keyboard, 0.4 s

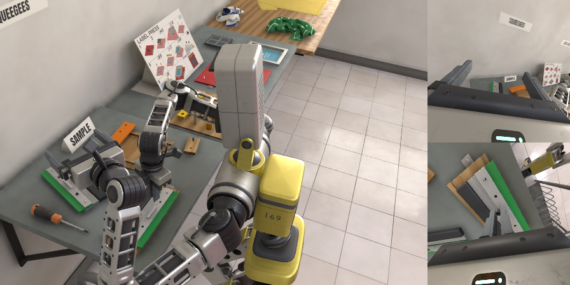R -135 925 863, 1 100 0, 74 0 -67, 10. L -284 604 706, -69 7 72, 73 -2 69, 110. Base. Camera 1861, 3 63 77, 100 -5 0

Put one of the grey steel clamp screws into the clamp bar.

R> a22 f4 s68 q15 x10
